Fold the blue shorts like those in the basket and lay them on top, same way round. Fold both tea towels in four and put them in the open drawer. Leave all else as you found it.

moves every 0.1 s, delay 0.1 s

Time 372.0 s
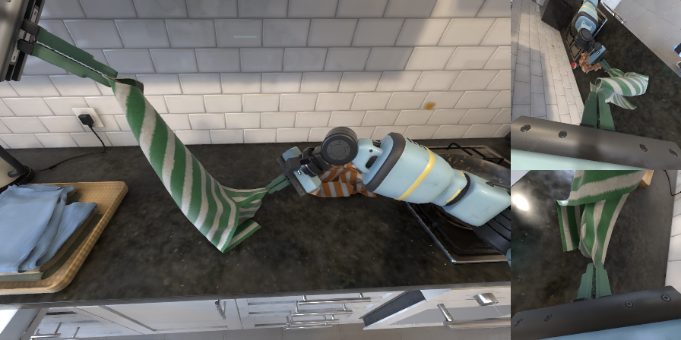C542 R509601338435575510448446566002e607568289 L454519320576561524455575451002e366529263 E500542

R478521488494499504500e488511504 L525489491497502492500
R477519487494499504500 L527490490496502492500
R476518487495500504500 L528490491496501492500
R477516488495500503500 L526490492497501493500e506494507
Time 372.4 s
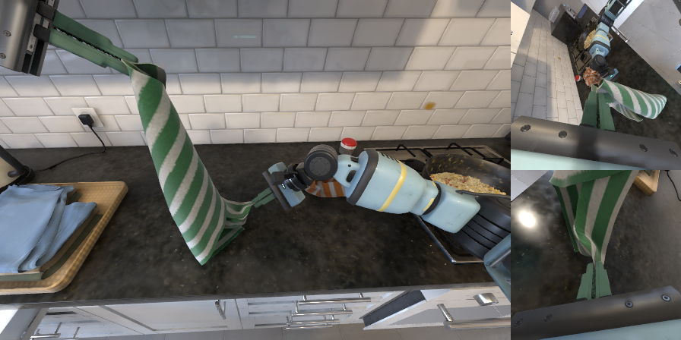C542 R499610333430572503450449570002e602574291 L466515315583553519463577448002e368527267 E500542

R485510492497500502500 L516494495499501495500
R495503497499500501500 L505498499
hold
L500500500
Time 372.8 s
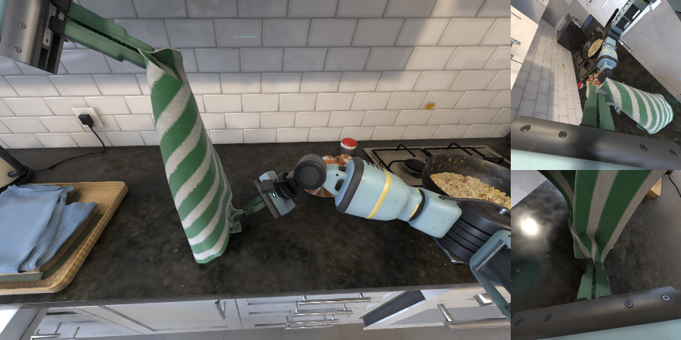C542 R495612331429571501451450571002e600576291 L470513314585550517466578447002e369526268 E500542

hold
hold
hold
hold
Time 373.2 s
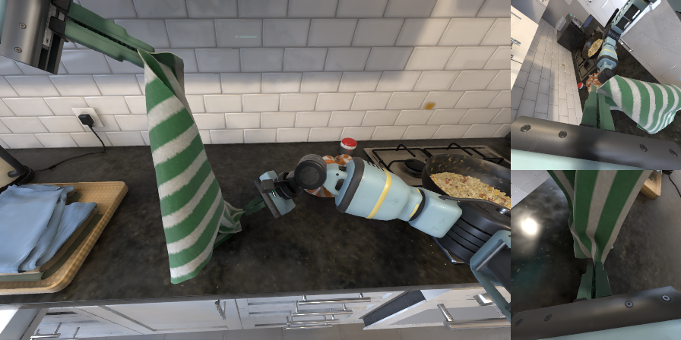C542 R495612331429571501451450571002e600576291 L470513314585550517466578447002e369526268 E500542

hold
hold
hold
hold
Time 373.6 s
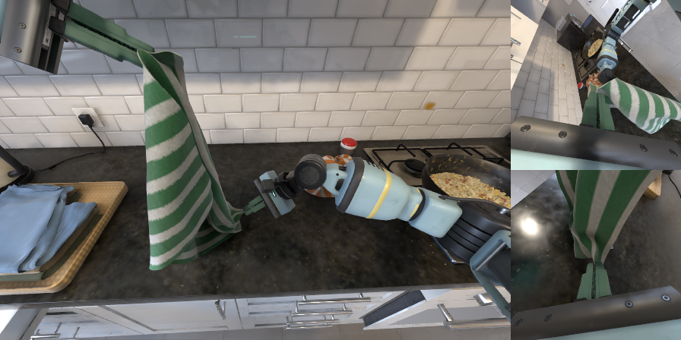C542 R495612331429571501451450571002e600576291 L470513314585550517465578447002e369526268 E500542

hold
hold
hold
hold
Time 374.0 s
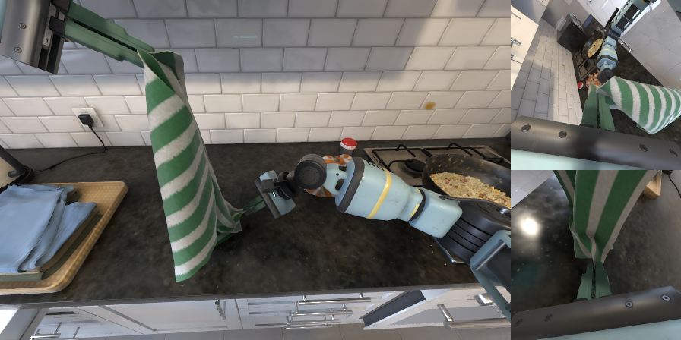C542 R495612331429571501451450571002e600576291 L470513314585550517465578447002e369526268 E500542

hold
hold
hold
hold
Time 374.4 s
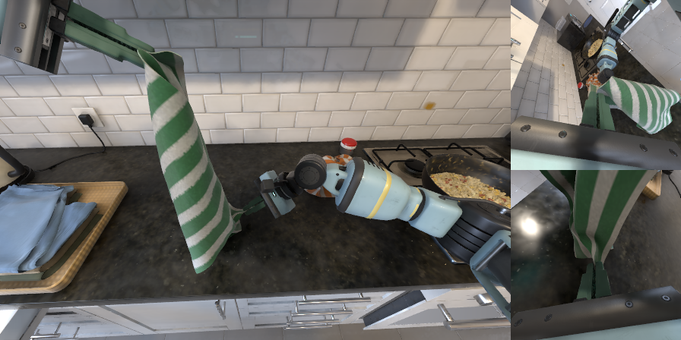C542 R495612331429571501451450571002e600576291 L470513314585550517465578447002e369526268 E500542

hold
hold
hold
hold
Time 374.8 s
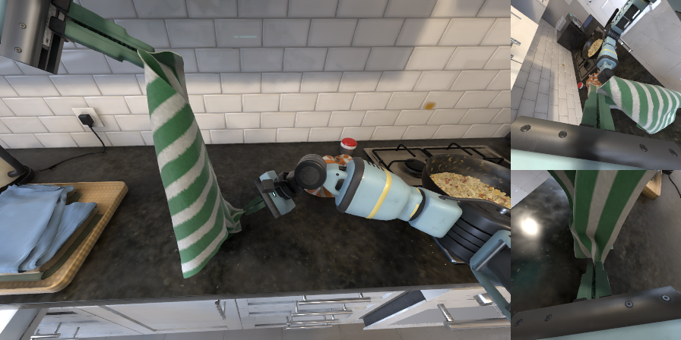C542 R495612331429571501451450571002e600576291 L470513314585550517465578447002e369526268 E500542

hold
hold
hold
hold
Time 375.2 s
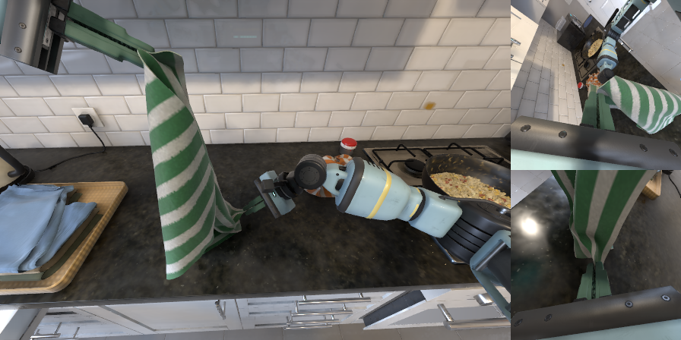C542 R495612331429571501451450571002e600576291 L470513314585550517465578447002e369526268 E500542

hold
hold
hold
hold
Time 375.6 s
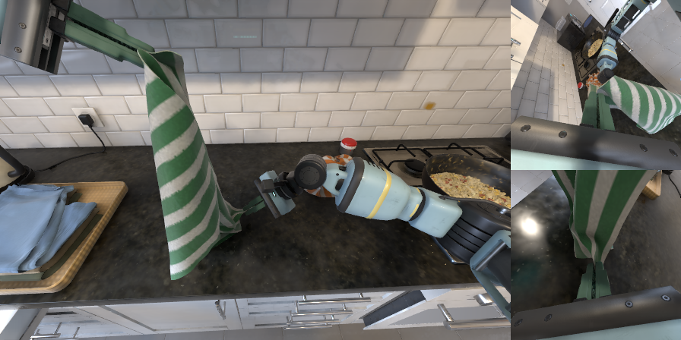C542 R495612331429571501451450571002e600576291 L470513314585550517465578447002e369526267 E500542

hold
hold
hold
hold
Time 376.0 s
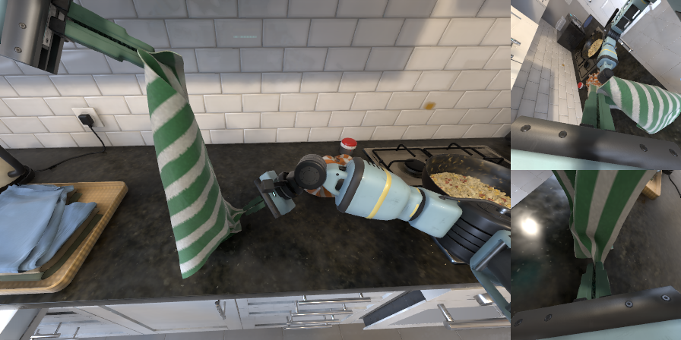C542 R495612331429571501451450571002e600576291 L470513314585550517465578447002e369526268 E500542

hold
hold
hold
hold
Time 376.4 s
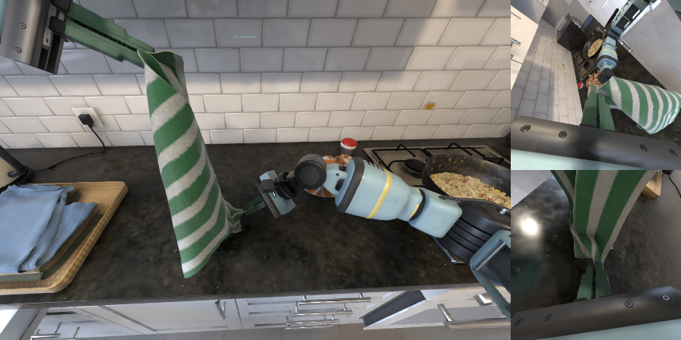C542 R495612331429571501451450571002e600576291 L470513314585550517465578447002e369526268 E500542

hold
hold
hold
hold
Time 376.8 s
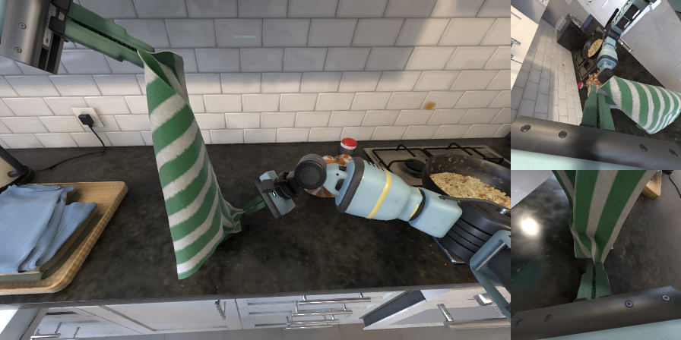C542 R495612331429571501451450571002e600576291 L470513314585550517465578447002e369526268 E500542

hold
hold
R511492509502500498500 L488503504501499503500
R521484517504500497500 L476506507502498506500
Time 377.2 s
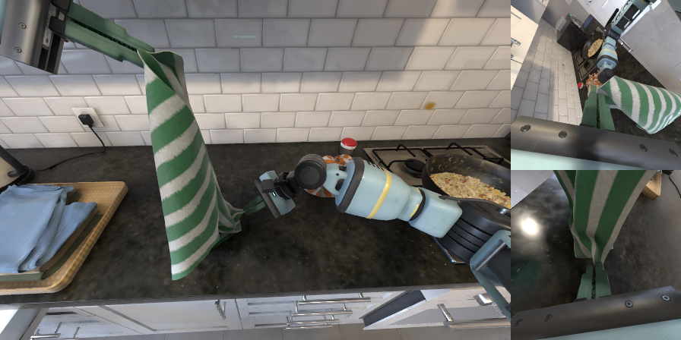C542 R497611332430571502450449570002e600575291 L468514315584551518464577448002e368527267 E500542

R525479521506501496500 L471507508503498508500
R524480519506501496500 L472509509503499508500
R524479518505501496500 L474509510503498508500
R523479518505501496500 L475509510503498508500e496500493
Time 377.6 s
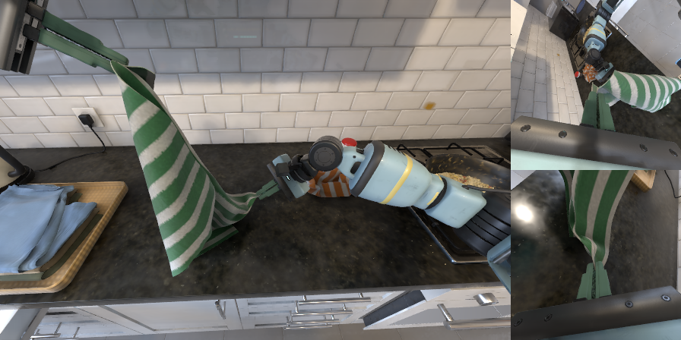C542 R508602341434575509448447567002e605569291 L456517319577559523457575450002e366528264 E500542

R521478516506500496500 L477509510503498508500e496498492
R520478514506500496500 L478510510504498507500
R519478511506501496500 L479511510503498508500
R519477509506501496500 L481511510503498508500
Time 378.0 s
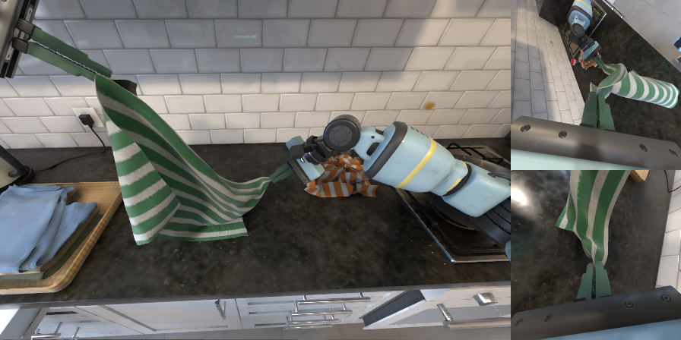C542 R517592347439578516445444562002e609563290 L446522324569566528450572453002e365529261 E500542

R517475507505500497500 L483511510503498508500
R515476504505500496500e508483497 L484511510503498508500
R514475502506501496500e508481497 L485511511503498507500
R514474501506502495500 L486512511503498507500
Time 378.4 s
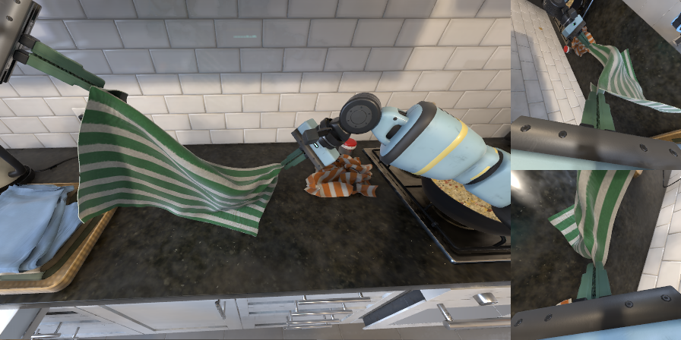C542 R524581349444580523442443558002e612555289 L439527328561572533443569454002e364529261 E500542

R514475500505502495500 L487513512503499507500
R513474501506502495500 L489513514503499507500
R512473501506502494500 L490514516503498507500
R512472500506502494500 L490515517503498507500
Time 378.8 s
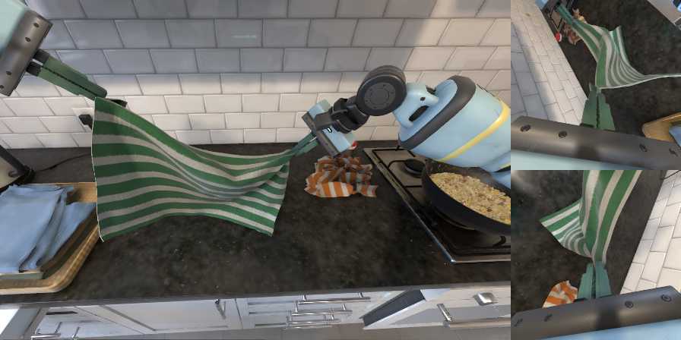C542 R529570349452582532439443555002e614549287 L434533334552577538437564456002e364530262 E500542

R511471500506502495500 L491515517503498507500
R511471500505502495500 L493516518503498507500
R511471500505502495500 L494516519503498507500
R510470501506502495500 L495517520503498507500e504497506
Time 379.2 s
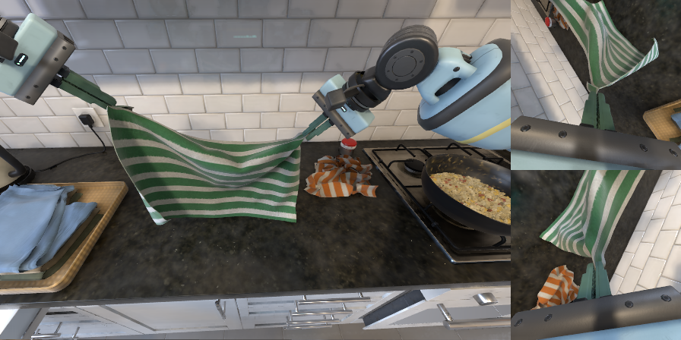C542 R534557349459582540437443552002e615542286 L431540342543580542432559457002e366531265 E500542

R509469501506502494500 L496517521503498507500e505498508
R508471500505502495500e498479498 L497515519503499507500e505500509
R505482500503502497500 L499510511
L500502504
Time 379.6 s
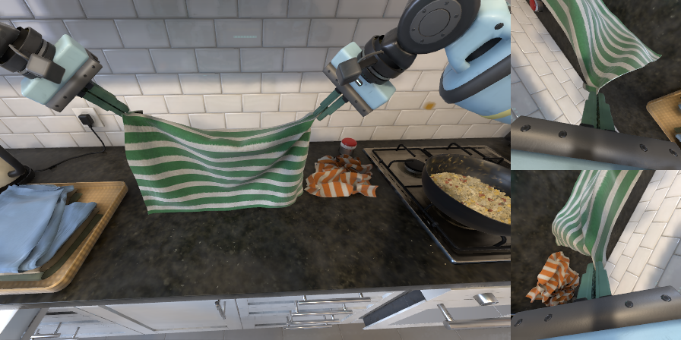C542 R538546349466582547434444550002e615534286 L429546350535582546428555458002e368531267 E500542

hold
L500500500
hold
hold
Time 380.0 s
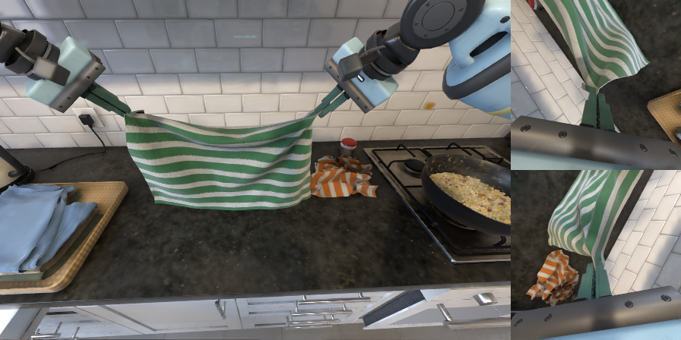C542 R538546349467582547434444551002e615534286 L429546350535582546428555458002e368531268 E500542

hold
L500499499
hold
hold
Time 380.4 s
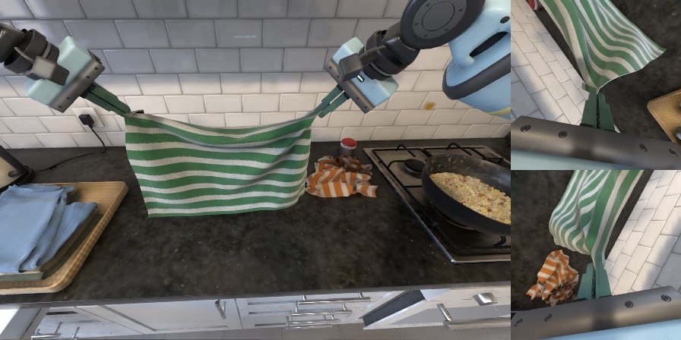C542 R538546349466582547434444551002e615534286 L429546350535582546428555458002e368531268 E500542

hold
hold
hold
hold
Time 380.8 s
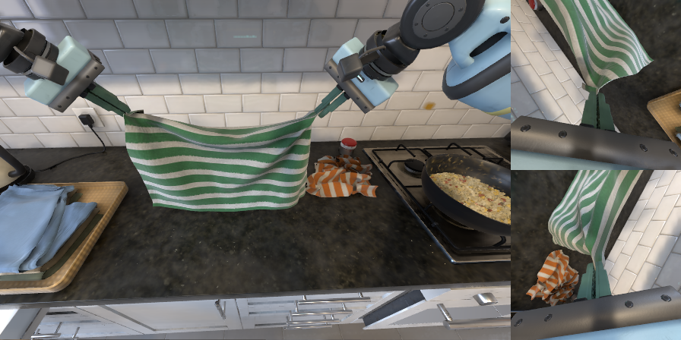C542 R538546349466582547434444551002e615534286 L429546350535582546428555458002e368531268 E500542

hold
hold
hold
hold
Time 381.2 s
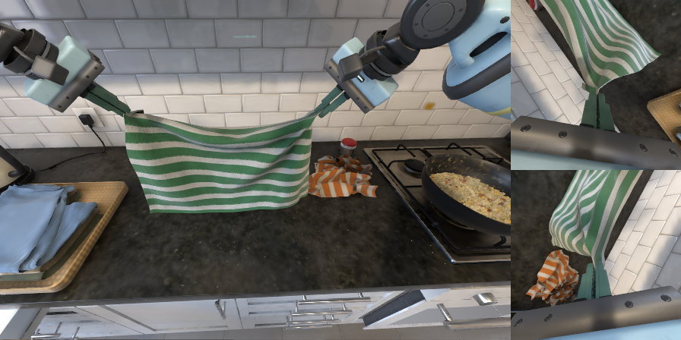C542 R538546349466582547434444551002e615534286 L429546350535582546428555458002e368531268 E500542

hold
hold
hold
hold
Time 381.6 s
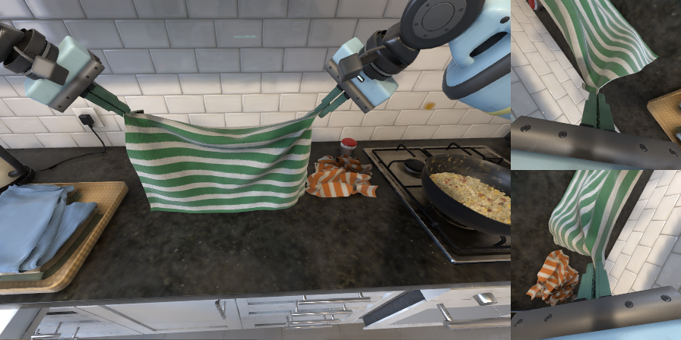C542 R538546349466582547434444551002e615534286 L429546350535582546428555458002e368531268 E500542

hold
hold
hold
hold
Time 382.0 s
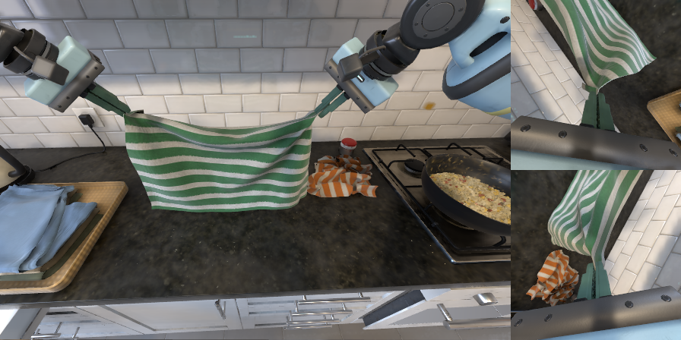C542 R538546349466582547434444551002e615534286 L429546350535582546428555458002e368531268 E500542

hold
hold
hold
hold
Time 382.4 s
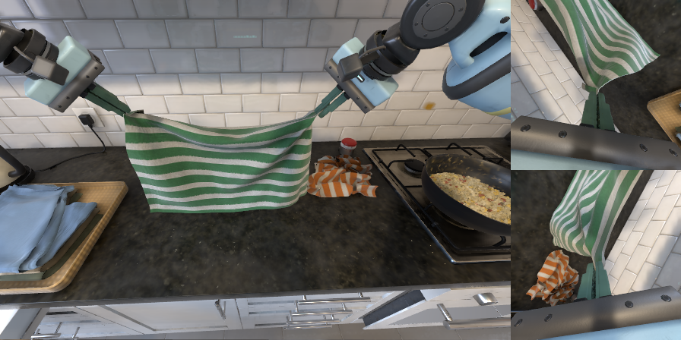C542 R538546349466582547434444551002e615534286 L429546350535582546428555458002e368531268 E500542

hold
hold
hold
hold
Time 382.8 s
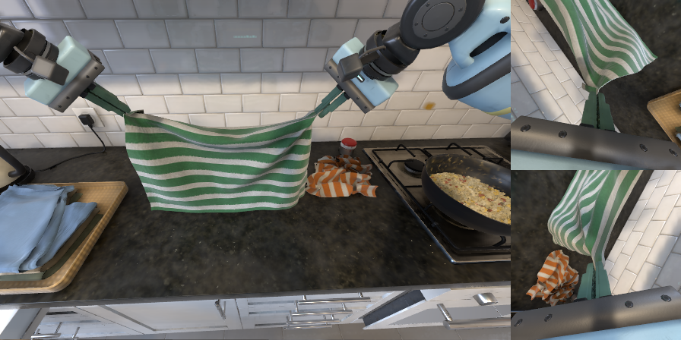C542 R538546349466582547434444551002e615534286 L429546350535582546428555458002e368531268 E500542

hold
hold
hold
hold
hold
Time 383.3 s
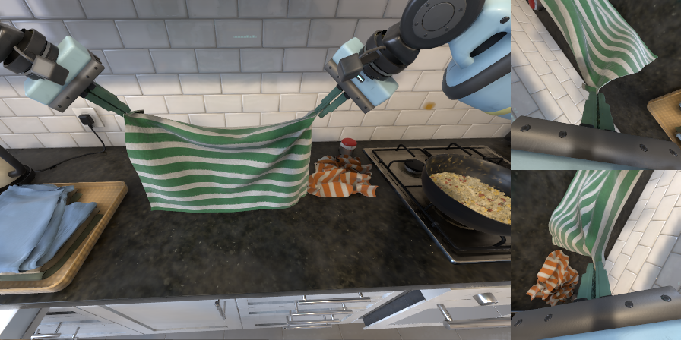C542 R538546349466582547434444551002e615534286 L429546350535582546428555458002e368531268 E500542

hold
hold
hold
hold
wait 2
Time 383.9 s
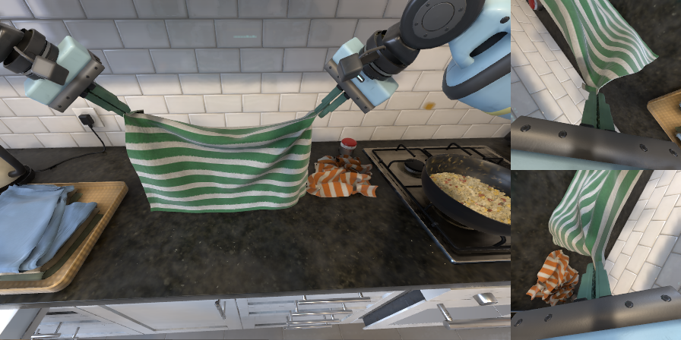C542 R538546349466582547434444551002e615534286 L429546350535582546428555458002e368531268 E500542

hold
hold
R495500517502500498500 L493501517502499501500
R490501533503501496500 L486501534503499502500
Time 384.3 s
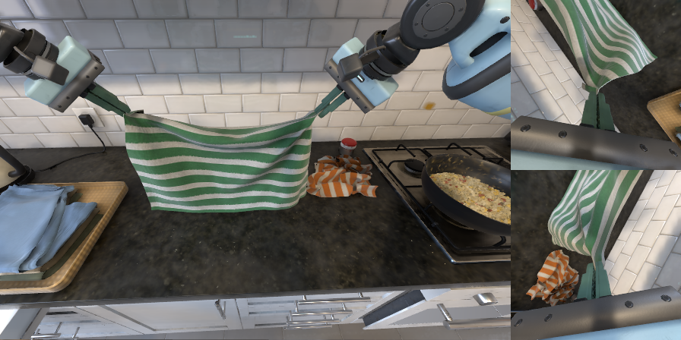C542 R537546352467581548434444550002e613534288 L428546353534581547428555458002e368531269 E500542

R488503537504502496500 L484502538503500502500
R490502531504503496500 L486502532504499502500
R494501520504503496500 L491502521505499502500
R497501511504502497500 L494502512504499502500
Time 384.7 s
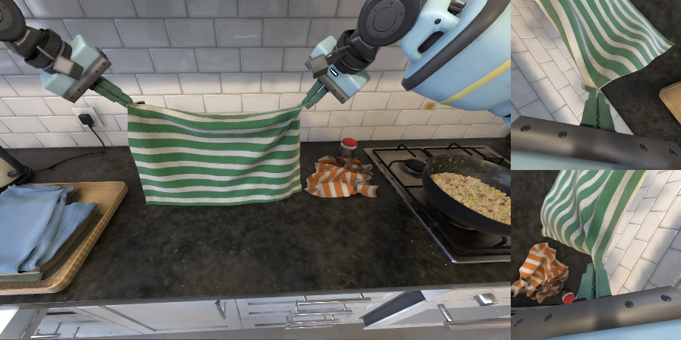C542 R533547364475581553432446550002e604533293 L423547366532580551427555460002e372532274 E500542

R499506504502501498500 L497506504
R500512500 L500512499500500500500
R500516496499500500500 L500516496499500500500e495503494
R500518493 L499518494
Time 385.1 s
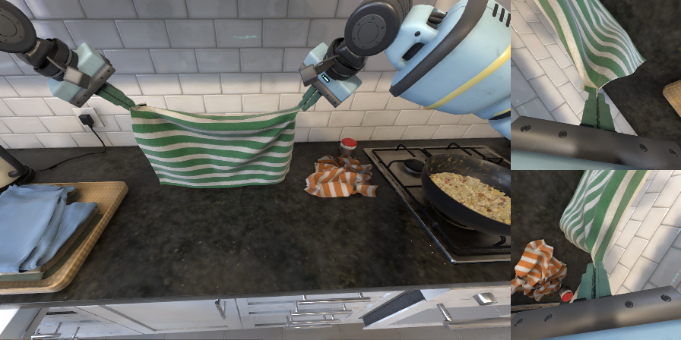C542 R533551365476581554432447550002e604535293 L422552366531579552426555460002e371533273 E500542

R500517490497500500500 L500517490497500500500
R500517488496500500500 L500517487495500500500
R500517484495500500500 L500517484495500500500
R501517480495500500500e508503496 L500518481495500500500
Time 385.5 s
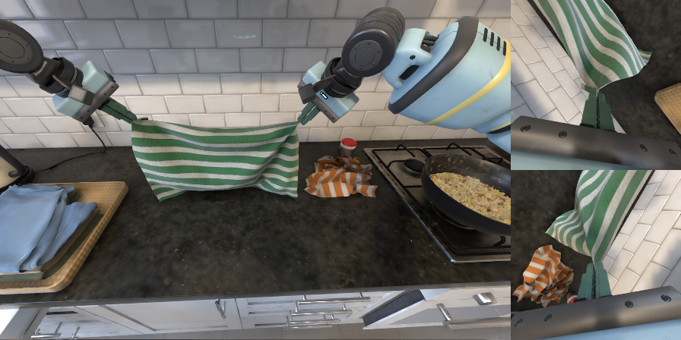C542 R533559360476583550432449553002e606538292 L422559361531582548426553457002e369536270 E500542

R500516477495500500500 L500517478495500500500
R500517476495499500500 L500516475495501500500
R500517476495499500500 L500517475495500500500
R500518475495500500500 L500519475495500500500
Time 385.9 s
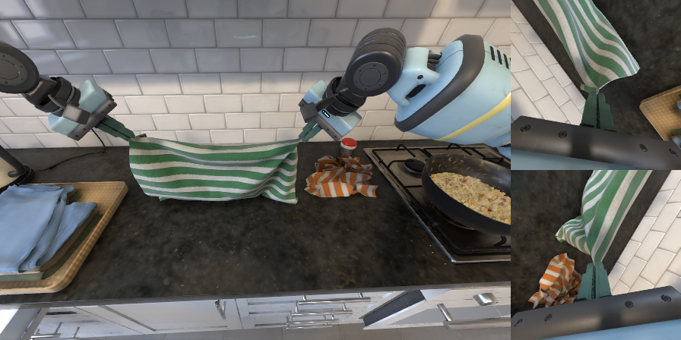C542 R533566350476587544432453556002e610540290 L422566351531585542426550454002e365538265 E500542

R500519474493500500500 L500519475493500500500
R500520473492500500500 L499519474492500500500e494501488
R501520473491500499500 L500521473491500500500
R501521472491500499500 L500521471491500500500
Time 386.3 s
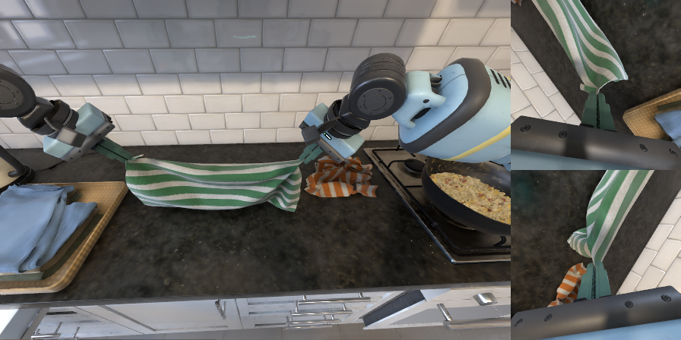C542 R533575338476591534432459561002e613544288 L422575340531589533426544449002e362540260 E500542

R500522471491500500500 L500522470491500500500
R500521470491500500500 L500521470491501500500
R500521470491500500500e506506496 L500520471491501500500
R500520471491500500500 L500520471491500500500
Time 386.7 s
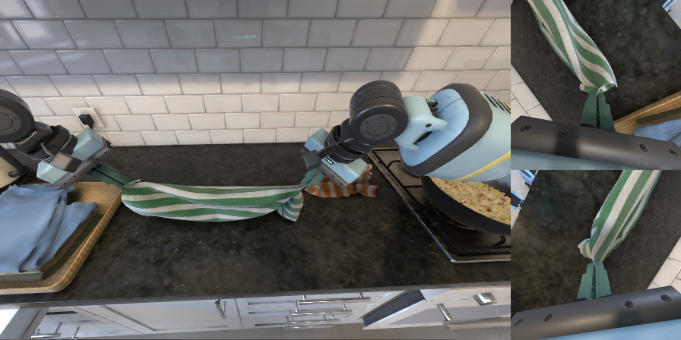C542 R532584325476595522432467566002e616547286 L422584327531593521426537444002e359543254 E500542

R500519471491500499500 L500520471491500501500
R501518471491500498500 L499518471491500502500
R501518471491500498500 L500518471491500503500
R500517471491500497500 L500517472491500503500
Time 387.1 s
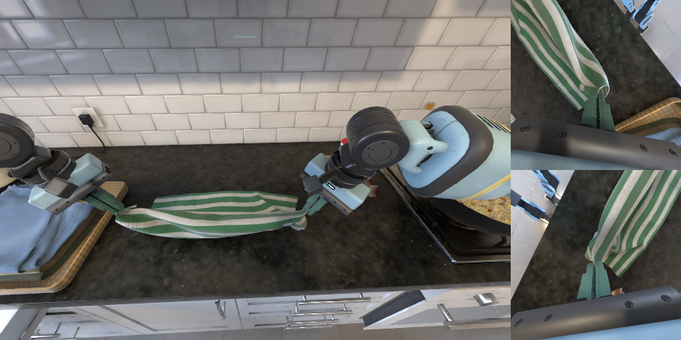C542 R532592313478597510432477569002e617550285 L421592314528596509425528439002e357545250 E500542

R500517471491500497500 L500517472491500502500
R500516472491500498500 L500517471491500502500
R500516471491500498500 L500516471491500502500
R500515473492500498500e499504500 L500514474492500502500
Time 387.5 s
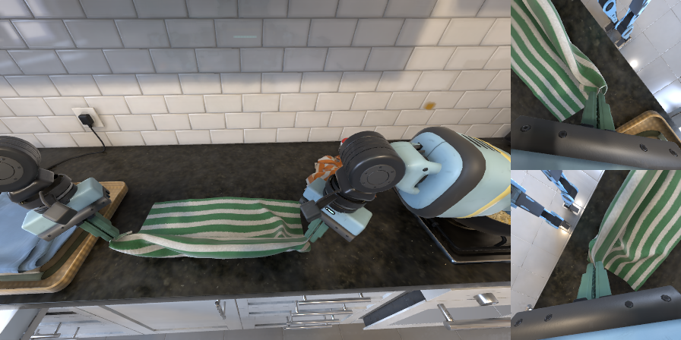C542 R532600300481598497431489572002e617554285 L421600301525597496425517436002e356547246 E500542

R500509484494500498500 L500509484495500502500
R500502495
hold
L500500500
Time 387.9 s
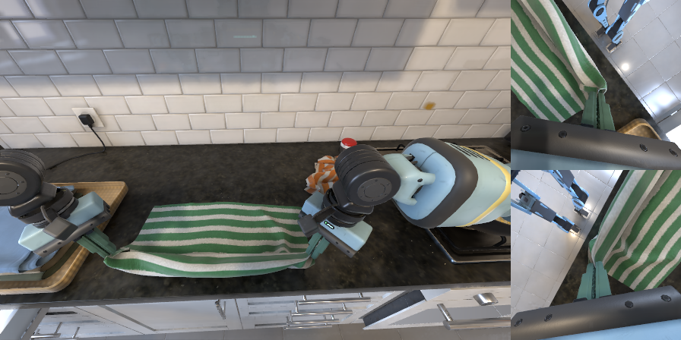C542 R532602296483598491431494572002e617554285 L421602297523597492424513436002e356547246 E500542

R500500500
hold
hold
R500496508501500500500 L499496509500501499500
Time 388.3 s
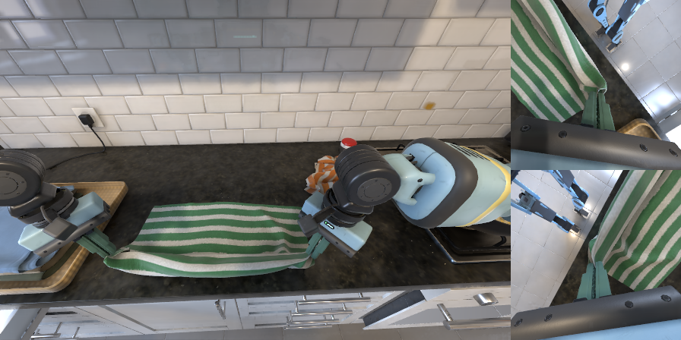C542 R532602296483598492431494572002e617554285 L421602297523597492424513436002e356547245 E500542

R500492516 L499492517501502497500e502495508
R500492519 L499492520502503497500
R500494520501500500500 L499493521502503497500
R500496520 L499496520502503497500
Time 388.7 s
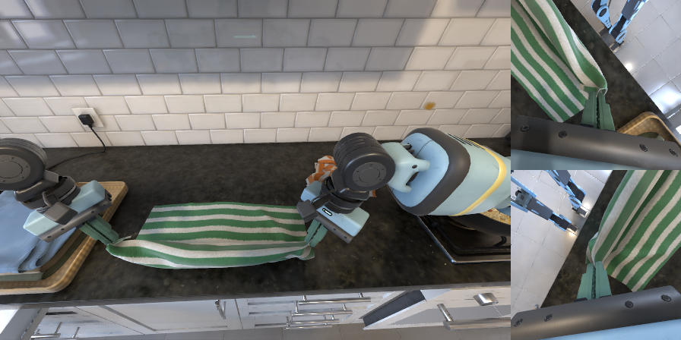C542 R532599303483598493431493572002e615553286 L421599305527596492423517439002e357546250 E500542

R500498520501500500500 L499498521502503497500
R500500520 L499500522501503498500
R499502521 L499502523501503498500
R499505521 L499505524502503498500
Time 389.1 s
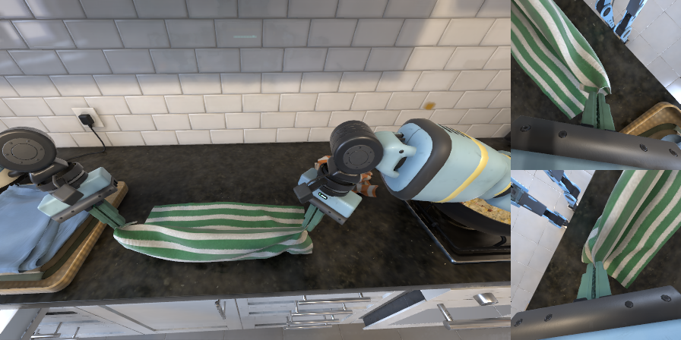C542 R532599312482598493431493572002e613553288 L421599315531595493420521443002e359546256 E500542

R499507521 L498507524502504497500
R499509521 L498508523501504497500
R499509521 L499509522501503498500e507500515
R499510519 L500510521502503498500e507500514
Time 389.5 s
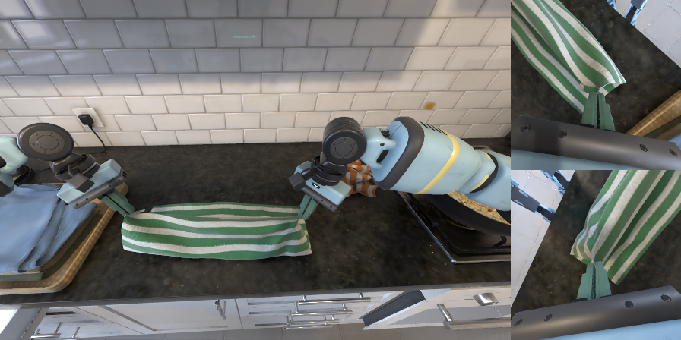C542 R532602321483598493431493572002e610555290 L420602325534594492418526448002e363547262 E500542

R500511518501500499500 L499510520502503497500
R500513518501500498500e491501505 L499512519502503497500
R499514518e490501505 L499515519502503497500
R499514516500500499500 L499515517502503497500
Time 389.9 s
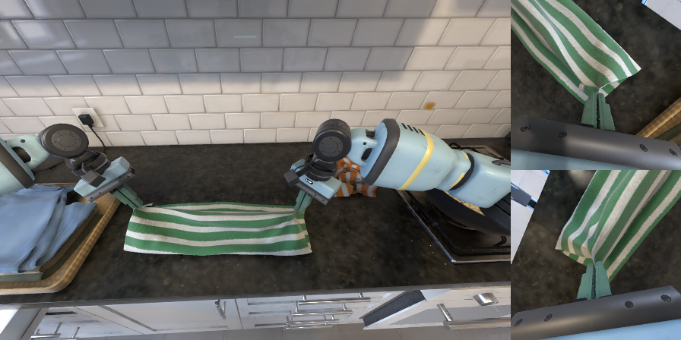C542 R532608330484599494431493572002e606556293 L420608333538592493417531453002e366549268 E500542

R500515513500500498500 L499514515502503497500
R500514511 L500514513501503497500
R499513510500500498500 L499513511501503498500
R500513509 L499513510501502499500
